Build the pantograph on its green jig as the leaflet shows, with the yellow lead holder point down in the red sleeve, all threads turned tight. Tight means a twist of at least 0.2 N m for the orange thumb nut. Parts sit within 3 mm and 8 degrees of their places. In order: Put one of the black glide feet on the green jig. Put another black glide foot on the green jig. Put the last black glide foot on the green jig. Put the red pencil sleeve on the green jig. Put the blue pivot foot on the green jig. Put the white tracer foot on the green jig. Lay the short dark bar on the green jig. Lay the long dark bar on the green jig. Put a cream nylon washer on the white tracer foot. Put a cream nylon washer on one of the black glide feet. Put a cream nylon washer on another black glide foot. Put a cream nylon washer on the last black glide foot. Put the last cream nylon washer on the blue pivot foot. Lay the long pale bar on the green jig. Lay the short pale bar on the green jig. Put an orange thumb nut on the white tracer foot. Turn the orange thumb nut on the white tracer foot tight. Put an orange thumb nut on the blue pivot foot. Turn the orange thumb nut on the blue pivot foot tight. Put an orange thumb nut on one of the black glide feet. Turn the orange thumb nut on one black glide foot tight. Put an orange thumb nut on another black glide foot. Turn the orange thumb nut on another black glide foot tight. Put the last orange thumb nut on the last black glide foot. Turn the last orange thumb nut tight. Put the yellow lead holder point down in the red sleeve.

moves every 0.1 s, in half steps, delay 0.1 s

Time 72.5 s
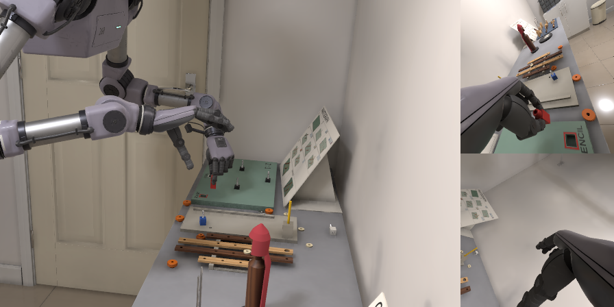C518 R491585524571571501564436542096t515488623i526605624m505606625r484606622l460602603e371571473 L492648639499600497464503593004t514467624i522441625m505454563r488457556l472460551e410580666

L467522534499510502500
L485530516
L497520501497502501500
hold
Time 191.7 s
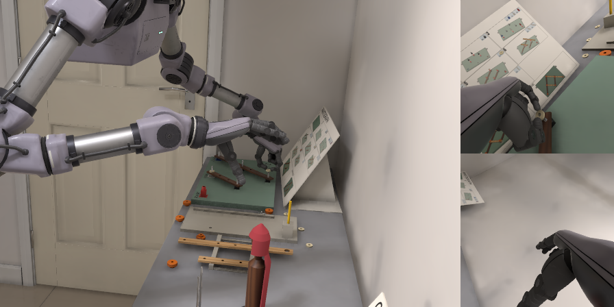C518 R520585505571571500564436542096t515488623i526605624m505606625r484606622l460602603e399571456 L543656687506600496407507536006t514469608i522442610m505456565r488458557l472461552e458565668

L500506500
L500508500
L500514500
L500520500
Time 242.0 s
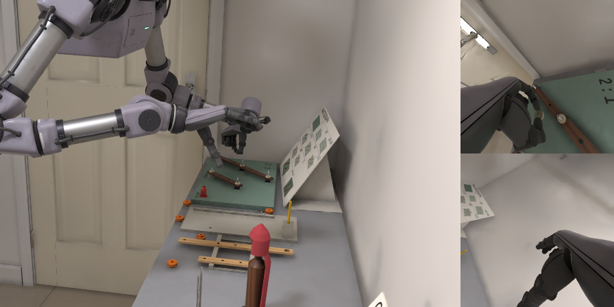C518 R507585529571571500564436542096t515488623i526605624m505606625r484606622l460602603e387571480 L511650711500600500550500413006t515470608i522442609m505455564r488458557l473461553e446583669

L477482536500514500500
L462484560500522500500
L456492577500528500500
L452498586500530500500
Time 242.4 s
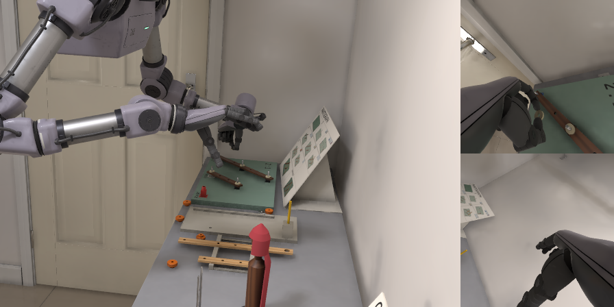C518 R507585529571571500564436542096t515488623i526605624m505606625r484606622l460602603e387571480 L507647718500600500542500409006t515470608i522442609m505455564r488458557l473461553e439579677

L455504585500530500500
L460510577500528500500
L467516560501522498500
L479524535501512498500
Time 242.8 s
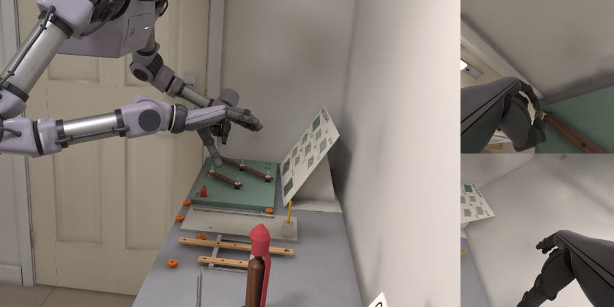C518 R507585529571571501564436542096t515488623i526605624m505606625r484606622l460602603e387571480 L497648735499600500521500402006t515470608i522442609m505455564r488458557l473461553e429567690

L490530515500506500500
L499522502t502495499i500504499l500499499
hold
hold
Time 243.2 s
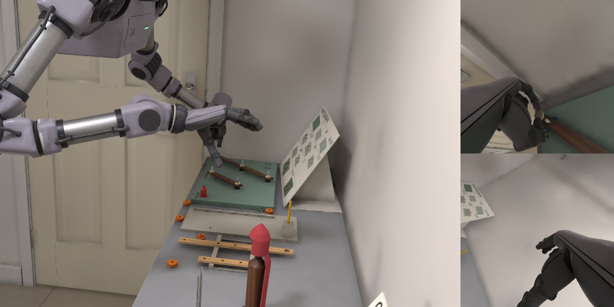C518 R507585529571571500564436542096t515488623i526605624m505606625r484606622l460602603e387571480 L494653740500600500515500401006t515469608i522442609m505455564r488458557l473461553e429567690

hold
hold
hold
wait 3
L501516498502500494500
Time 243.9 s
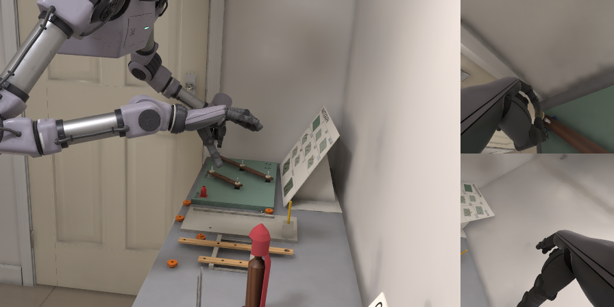C518 R507585529571571500564436542096t515488623i526605624m505606625r484606622l460602603e387571480 L494653740500600500515500401006t516469609i522441610m505455564r488458557l472460552e429568690

L502530496505500489500
L500528496504498491500
L498514499
L498504504
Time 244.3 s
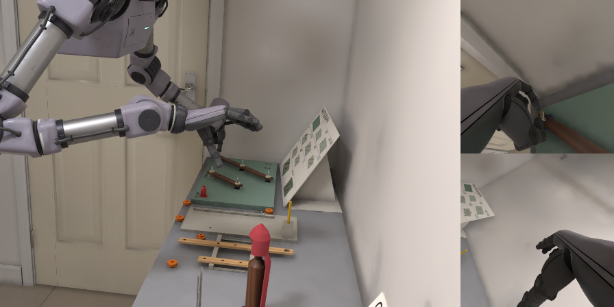C518 R507585529571571500564436542096t515488623i526605624m505606625r484606622l460602603e387571480 L495658739505600502516501401006t516469609i522441610m505455564r488458557l472460552e429571686

L497504503
L498506499t500496498i500505497
L500508500
L502514501
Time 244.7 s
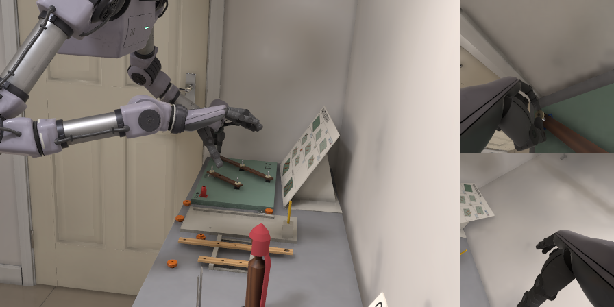C518 R507585529571571500564436542096t515488623i526605624m505606625r484606622l460602603e387571480 L494659740505600503516502401006t516469609i522442610m505455564r488458557l472460552e429571685

L502520501
L501516498
hold
hold
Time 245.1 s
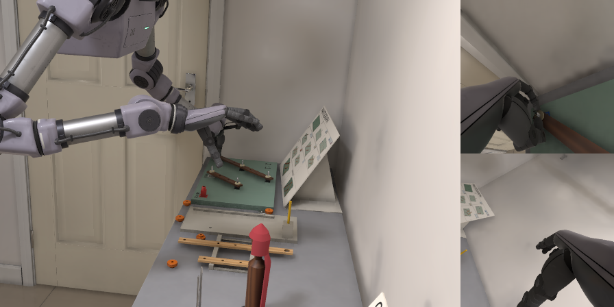C518 R507585529571571500564436542096t515488623i526605624m505606625r484606622l460602603e387571480 L495662740505600502516502401006t515469608i522442610m505456564r488458557l472460552e431574683

L499500502
Lt501497499i500503499
Lt500499500i500501500
Lt500501500i500499500
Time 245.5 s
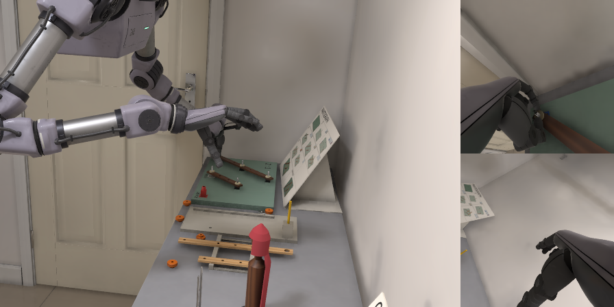C518 R507585529571571500564436542096t515488623i526605624m505606625r484606622l460602603e387571480 L495662740505600503516502401006t515469609i522442610m505455564r488458557l472460552e431574683

hold
Lt500502500i500498500
Lt500503500i500495500m500501504r500501503l500501503
Lt500506500i501492500m500500506r500501505l500501504
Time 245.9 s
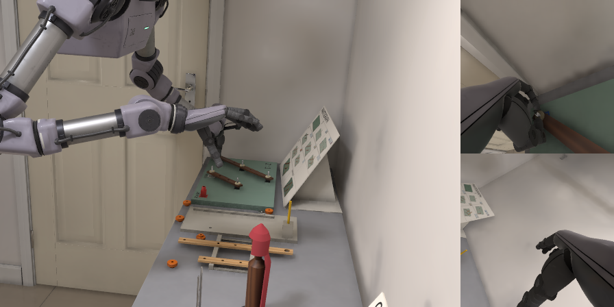C518 R507585529571571500564436542096t515488623i526605624m505606625r484606622l460602603e387571480 L495662740505600503516502401008t515471609i522440610m505456564r488458557l472460552e431574683

Lt500504500m500501507r500501506l500501505
Lm500500506r500501506l500501504
Ll500501503
Ll500501502
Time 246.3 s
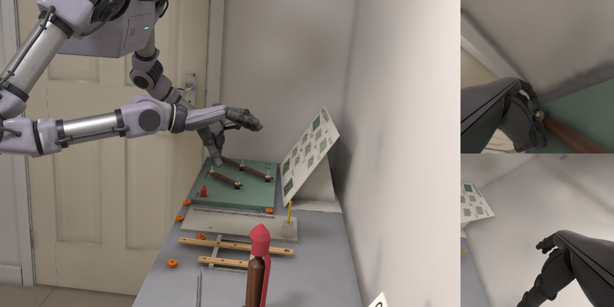C518 R507585529571571500564436542096t515488623i526605624m505606625r484606622l460602603e387571480 L495662740505600503516502401016t515475609i523433610m505457573r489460564l473462558e431574683

Lm500500501r500500501
L500494500
L500470500
L500446494
L503448456
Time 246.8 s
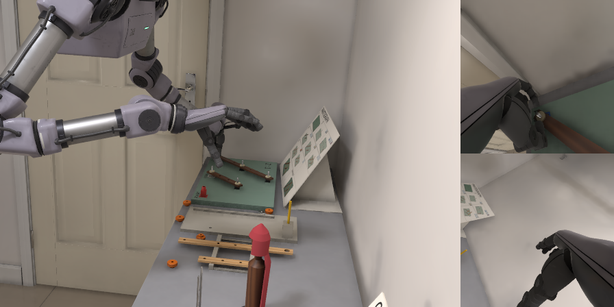C518 R507585529571571500564436542096t515488623i526605624m505606625r484606622l460602603e387571480 L495660740506600503516502401016t515475609i523433610m505456574r489460566l473462559e430572685

L506468416
L509490398
L508502406
L507512429
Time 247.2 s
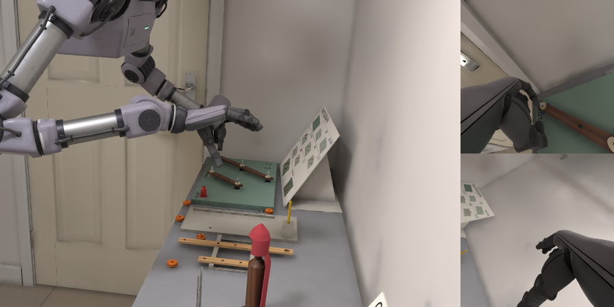C518 R507585529571571500564436542096t515488623i526605624m505606625r484606622l460602603e387571480 L496652726506600503516502401016t515475609i523433610m505456574r489460566l473462559e423571685

L505518450
L502514475
L501504492
hold
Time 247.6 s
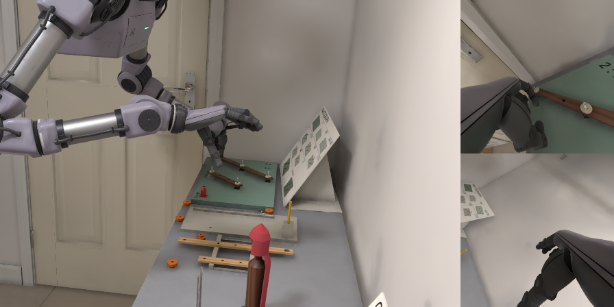C518 R507585529571571500564436542096t515488623i526605624m505606625r484606622l460602603e386571481 L497654715505600503516502401016t515475609i523433610m505456574r489460566l473462559e422577677

hold
hold
hold
Lt500500501i500498502
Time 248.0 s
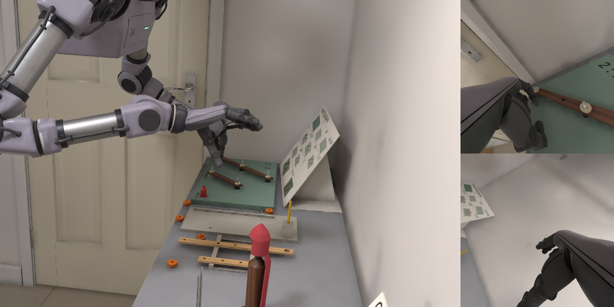C518 R507585529571571500564436542096t515488623i526605624m505606625r484606622l460602603e387571480 L497654715505600503516502401016t515475609i523433610m505456574r489460566l473462559e422577677

Lt500506508i501491510
Lt500519515i502477516
Lt500529514i502470513
Lt500530506i502474504
Li501486498
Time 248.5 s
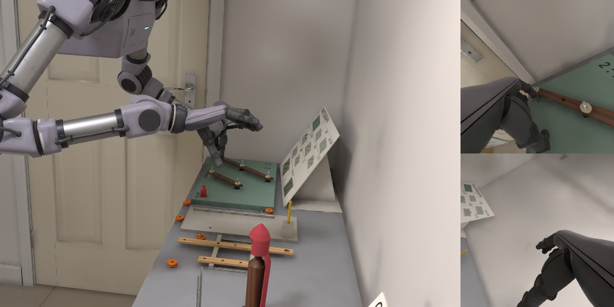C518 R507585529571571500564436542096t515488623i526605624m505606625r484606622l460602603e387571480 L497654715505600503516502401045t515492623i524409626m505456574r489460566l473462559e422577677

hold
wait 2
Lt500501500
hold
hold
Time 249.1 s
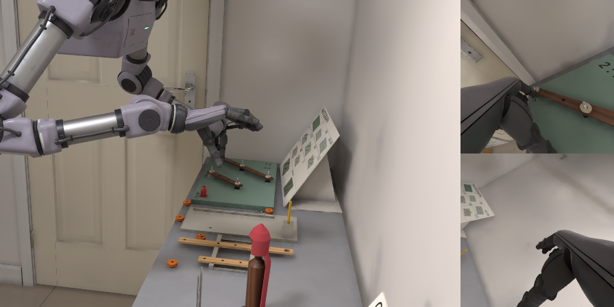C518 R507585529571571500564436542096t515488623i526605624m505606625r484606622l460602603e387571480 L497654715505600503516502401069t515512623i525400626m505456574r489460566l473462559e422577677

L500480489500514500500t500495501i500498499
L499460476500528500500t500491502i500501500
L498456458499550502500t500489501i499504499
L501462440499566502500t500489500i499506499
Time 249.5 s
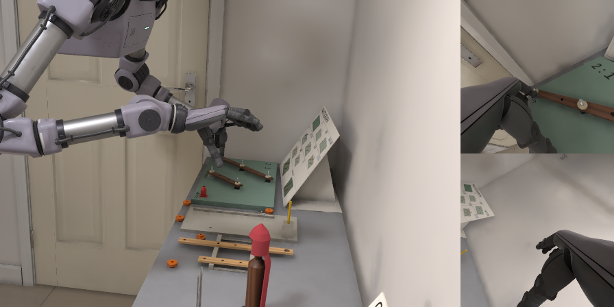C518 R507585529571571500564436542096t515488623i526605624m505606625r484606622l460602603e387571480 L497650712506600502506502400064t515508624i525402627m505456574r489460566l473462559e418574679

L502470427499580502500t500489500i499506499
L501476423499586502500t500489500i499506499
L499484422499586502500t500489500i499508500
L499488422500586500500t500489500i499510500
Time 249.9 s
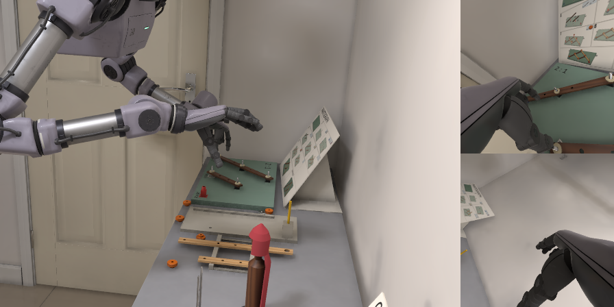C518 R507585529571571500564436542096t515488623i526605624m505606625r484606622l460602603e387571480 L497644698504600500454502411047t515494624i524409626m505456574r489460566l473462559e407567682

L500494426498582499500t500489500i499511500
L501496434497574501500t500491500i499511500
L502498442499566502500t500493500i499511500
L501502449500556500500t500504500i500502500
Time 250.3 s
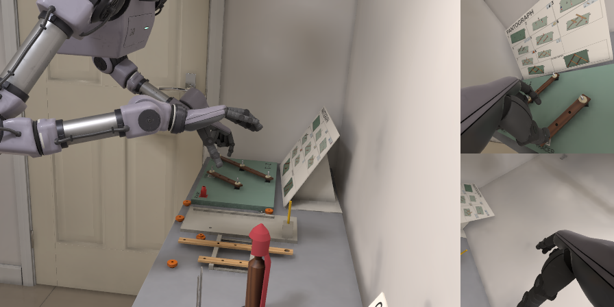C518 R507585529571571500564436542096t515488623i526605624m505606625r484606622l460602603e387571480 L497642683502600498413501452027t515481625i523422626m505456574r489460566l473462559e400562683

L501508461498542499500t500498499i499506499m500500499r500500499l500500499
L501510472498530499500t500501500i500502500m500500501r500500501l500500501
L501508487498516499500t500496500i499505500m500500501
Lt500496500i500502500m500500501r500500501l500500501
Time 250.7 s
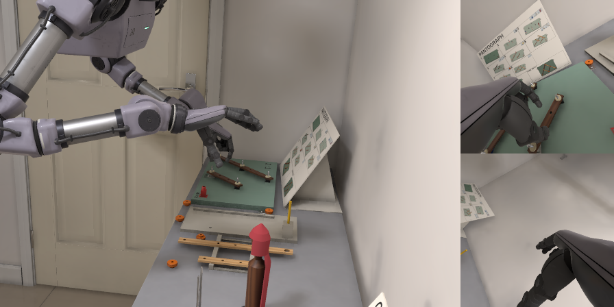C518 R507585529571571500564436542096t515488623i526605624m505606625r484606622l460602603e387571480 L497643674502600498402501482022t515480624i523429625m505456574r489460565l473462559e398562682

Li500504499m500500499r500500499
Lt500499500i500501500r500500499
B501499500
Lt501496499i500504499m500500499r500500499l500500499 B502494500
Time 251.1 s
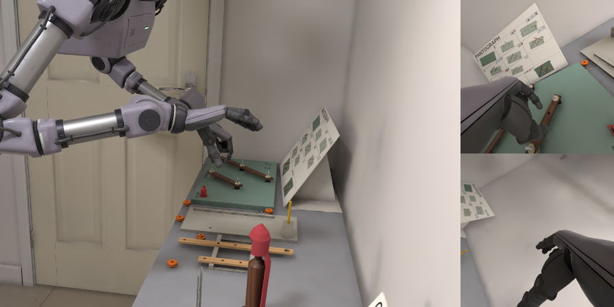C518 R507585529571571500564436542096t515488623i526605624m505606625r484606622l460602603e387571480 L497643673502600497401501485017t515477624i522432625m505456574r489460566l473462560e399562682

Lt500499500i500499500m500500501r500500501l500500499 B505484500
Lm500500501r500500501l500500499 B509472500
L501502492r500500501l500500501 B513461500
Ll500500501 B516451500
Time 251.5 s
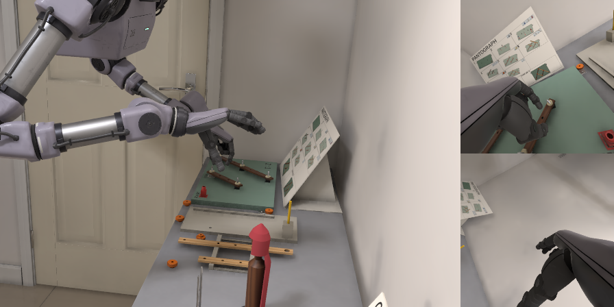C518 R509585521571571500564436541096t515488623i526605624m505606625r484606622l460602603e388571474 L499643666502600497401501485017t515476624i522432625m505457574r489460566l473462559e400562676

B518443500
B520440500
B521438500
B521438500
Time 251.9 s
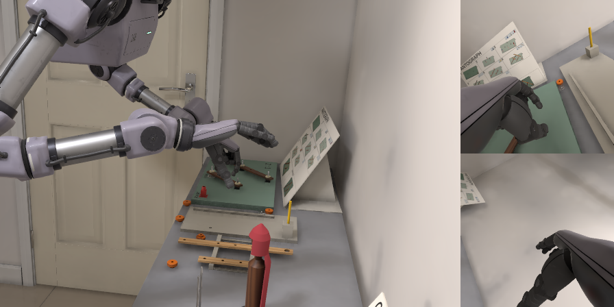C518 R514585496571571500564436542096t515488623i526605624m505606625r484606622l460602603e393571451 L504643640502600497401501485017t515476624i522431625m505457574r489460566l473462560e405562652

B520438500
B518443500
B515451500
B513461500
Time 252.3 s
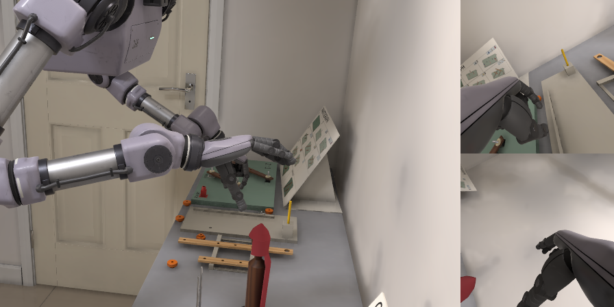C518 R520585470571571500564436542096t515488623i526605624m505606625r484606622l460602603e399571424 L510643614502600497401501485017t515476624i522431625m505457574r489460566l473462560e411562625

B510470500
B506481500
hold
hold
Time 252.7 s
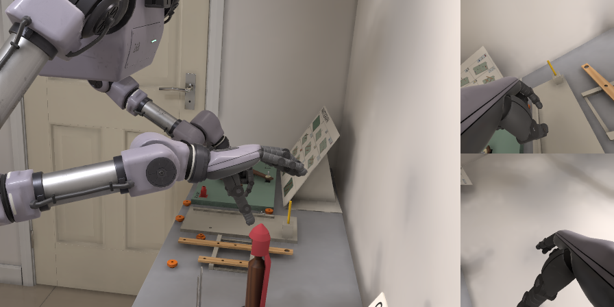C518 R522585458571571500564436542096t515488623i526605624m505606625r484606622l460602603e402571410 L512643602502600497401501485017t515476624i522431625m505457574r489460566l473462560e414562611

hold
hold
hold
hold
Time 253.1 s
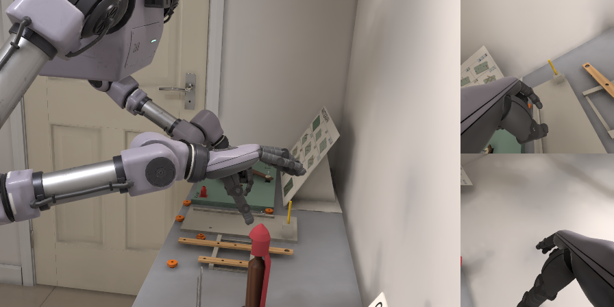C518 R522585459571571500564436542096t515488623i526605624m505606625r484606622l460602603e401571410 L512643603502600497401501485017t515476624i522431625m505457574r489460566l473462560e413562612

L501498498500502500500
L502494484500518500500
L502488468502536501500
L501490451502556501500
